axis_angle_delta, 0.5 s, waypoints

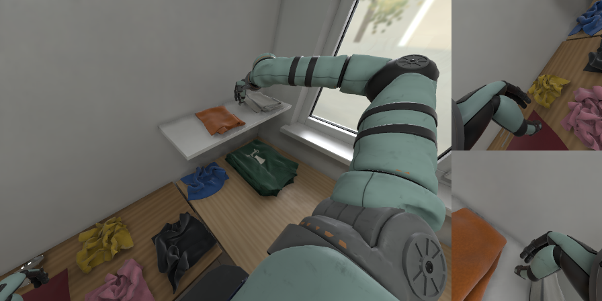R 504 -501 1275, 25 -9 -96, 91 -31 27, 15, tips 13 25 105, 18 52 105, 4 52 105. L 373 241 1053, 0 0 -100, -98 20 0, 36, tips 13 -15 104, 17 -64 105, 3 -63 105. Base. Head -40 40. Camera 64 -55 1532, 58 -49 -65, -64 -77 1

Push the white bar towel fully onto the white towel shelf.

right position: 1.7 -8.3 0.0; rotation: -0.20 -0.46 -0.87 13.3; gripper: 0.2; thumb: 0.1 0.8 -0.1; index: 0.0 -0.8 -0.1; middle: 0.0 -0.6 -0.1
left position: 0.0 0.0 0.0; gripper: 3.6; thumb: 0.0 0.0 0.0; middle: 0.0 0.0 0.0
base: 0.0 0.0 0.0
head: 0.1 0.0
